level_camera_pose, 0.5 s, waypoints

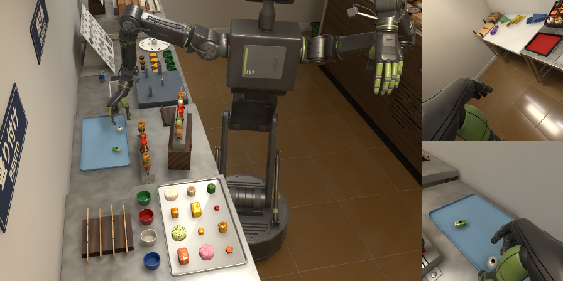R -366 1092 1482, 23 91 -35, -83 0 -56, 34, tips 15 13 124, 15 81 126, 6 43 74, -10 41 66, -21 39 59. L 503 608 1061, 0 100 0, 5 0 100, 96, tips 15 12 123, 21 -106 124, 4 -106 125, -13 -107 122, -28 -104 102. Base. Camera 1161, 2 63 78, 100 -3 0
R409773620523591465417500444034t500500500i500500500m500500500r500500500l500500500 L626652515500600500505500600096t500500500i500500500m500500500r500500500l500500500 B500500500

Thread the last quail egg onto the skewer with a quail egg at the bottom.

R407774624520591463413500451032t500503500i500497500l499500500
